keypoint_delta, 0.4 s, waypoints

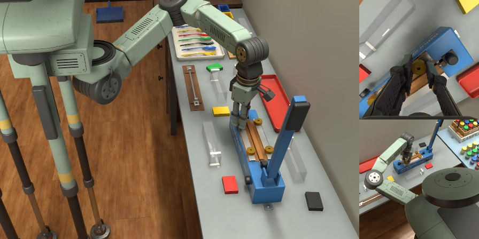R 198 820 946, 0 100 0, 57 0 82, 23. Base. Camera 921, 0 66 76, 100 -1 0

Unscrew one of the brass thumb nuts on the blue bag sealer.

R500500499537500503463500497 B500500500
